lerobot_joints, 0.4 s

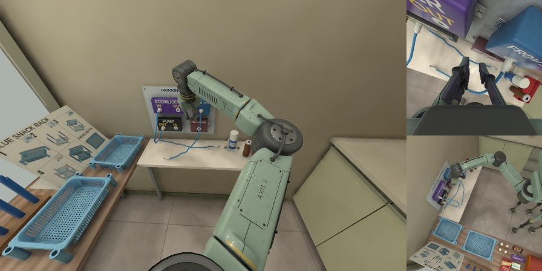R joints 56 103 -75 87 87 -93 25, 830 -133 205, 32 -11 -94, 9 -99 15, 20. Torso joints 526. Base. Head -16 38. Camera 239 -24 564, 76 -22 -61, -28 -96 0
{"j1.pos": 56.4, "j2.pos": 103.4, "j3.pos": -74.8, "j4.pos": 86.9, "j5.pos": 87.3, "j6.pos": -93.4, "j7.pos": 25.1, "grip.pos": 17, "t1.pos": 525.8, "forward.pos": 0.0, "left.pos": 0.0, "turn_left.pos": 0.0, "pan.pos": -16.0, "tilt.pos": 38.0}

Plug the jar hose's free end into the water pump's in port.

{"j1.pos": 59.9, "j2.pos": 98.4, "j3.pos": -75.8, "j4.pos": 98.9, "j5.pos": 81.6, "j6.pos": -85.0, "j7.pos": 16.5, "grip.pos": 17, "t1.pos": 526.1, "forward.pos": 0.0, "left.pos": 0.1, "turn_left.pos": 0.0, "pan.pos": -16.0, "tilt.pos": 38.0}
